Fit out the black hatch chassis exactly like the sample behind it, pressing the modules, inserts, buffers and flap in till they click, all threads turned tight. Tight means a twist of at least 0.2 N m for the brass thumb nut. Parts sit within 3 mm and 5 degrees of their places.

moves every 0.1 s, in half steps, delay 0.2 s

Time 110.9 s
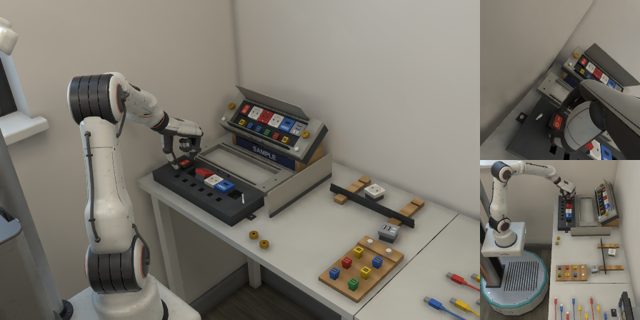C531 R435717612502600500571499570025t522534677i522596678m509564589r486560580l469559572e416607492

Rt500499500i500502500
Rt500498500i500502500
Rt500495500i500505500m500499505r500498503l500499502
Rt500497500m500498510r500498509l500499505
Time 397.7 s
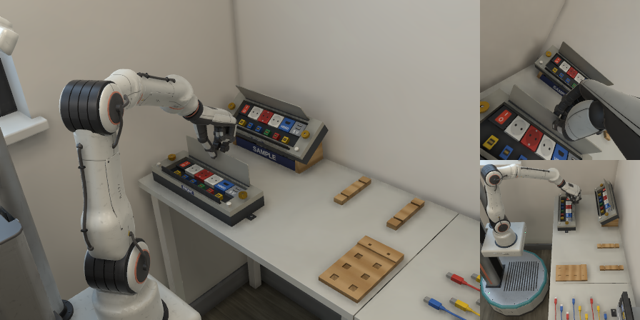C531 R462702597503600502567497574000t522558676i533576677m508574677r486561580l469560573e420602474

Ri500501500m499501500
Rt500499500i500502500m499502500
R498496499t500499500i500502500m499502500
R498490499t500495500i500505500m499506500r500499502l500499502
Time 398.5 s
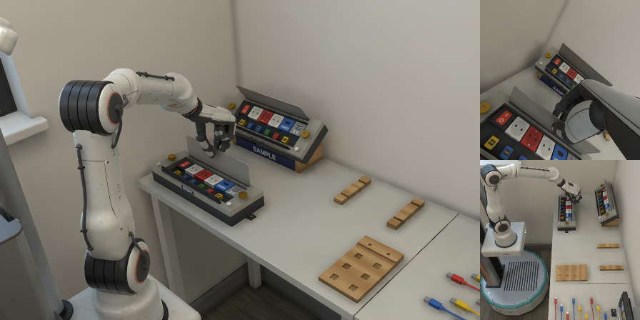C531 R462698597503600502567497574018t521547676i534587678m508586677r486560583l468559576e419602472

R502456494t500487500i500512500m500512500r500498507l501498504
R502452486i500506500m500507500r500498505l500500503
R502454464499502502500r500500503
R503464442499504502500l501500501
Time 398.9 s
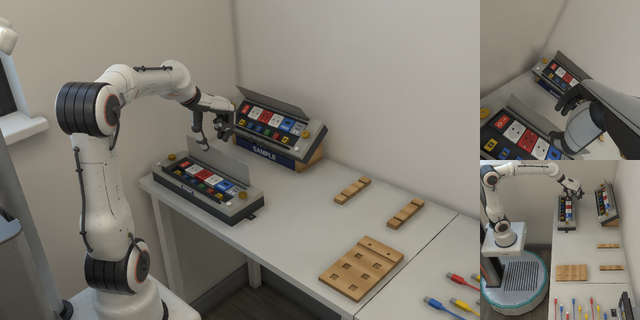C531 R462689597503600502567497574057t521528676i534607678m509606678r486557591l469556583e418601469

R502474430499504502500
R502482430497504503500r500500501
R504490437
R503494444497502500500
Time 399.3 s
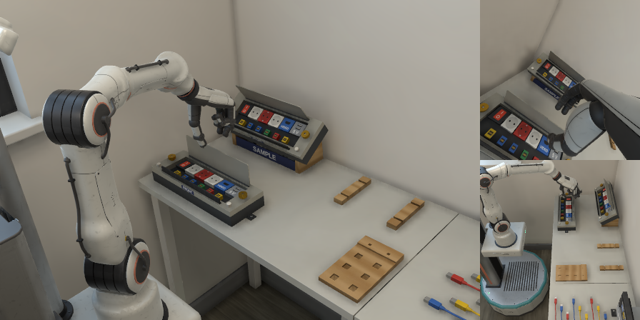C531 R463682583502600502569498572060t521526676i534607678m509607678r486557593l470556584e415601456

R503496454497502500500
R503498463496502502500
R502498470
R500500476
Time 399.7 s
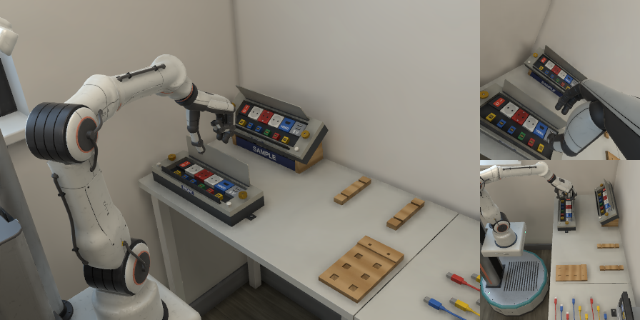C531 R463681573501600501570499571060t521526676i534607678m509607678r486557594l470556584e412602447

R500498482500502500500
R502500483
R502500486
R502500489
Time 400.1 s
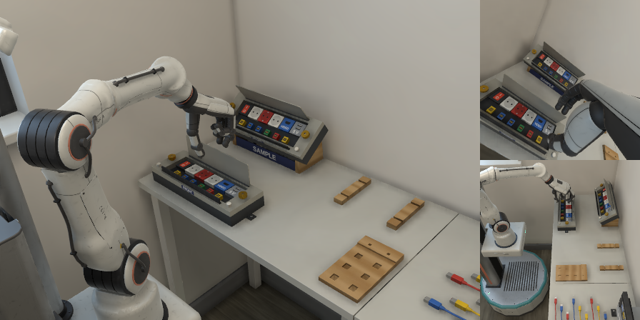C531 R463681568501600500571499570060t521526676i534607678m509607678r486557594l470556584e411603444

R502498494499500502500
hold
hold
hold
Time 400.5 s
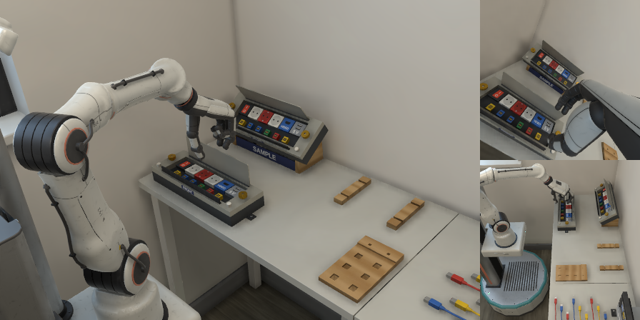C531 R463681567500600500571500570060t521526676i534607678m509607678r486557594l470556584e410603443

hold
hold
R501500498
hold
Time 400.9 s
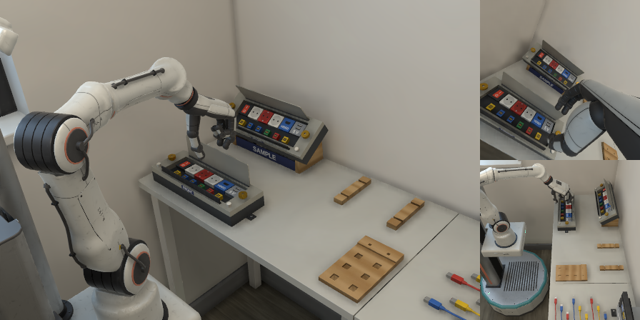C531 R463681567500600500571500570060t521526676i534607678m509607678r486557594l470556584e410603443

hold
hold
hold
hold
